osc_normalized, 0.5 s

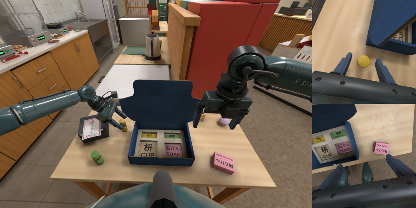R 378 -176 221, 0 0 -100, 0 -100 0, 110. L 501 189 69, 1 -58 -81, -100 -2 1, 60. Base. Camera 113 4 537, 75 3 -66, 4 -100 0

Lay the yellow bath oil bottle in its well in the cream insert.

[0.000, 0.000, 0.000, 0.000, 0.000, 0.000, -1.00, -0.001, 0.000, -0.002, 0.001, 0.000, -0.002, 0.56, 0.000, 0.000, 0.000]
